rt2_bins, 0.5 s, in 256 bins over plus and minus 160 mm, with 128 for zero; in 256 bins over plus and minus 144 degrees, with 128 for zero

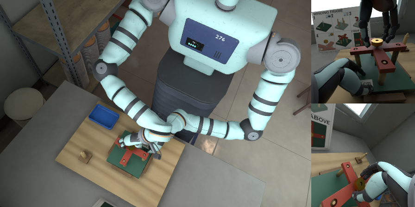R 448 -89 144, 1 0 -100, 41 -91 0, 43, tips 12 11 104, 18 67 106, 3 67 105. L 390 -48 64, 11 -58 -81, -93 -34 12, 18, tips 13 -18 104, 13 -61 106, 5 -37 62. Base. Camera 677 43 1041, -45 -14 -88, -46 88 10

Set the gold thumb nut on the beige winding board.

0 128 127 128 128 128 79 119 128 128 128 128 128 128 128 128 128 128 128 128 128 128 128 193 128 128 128 128 128 128 128 128 128 128 128 128
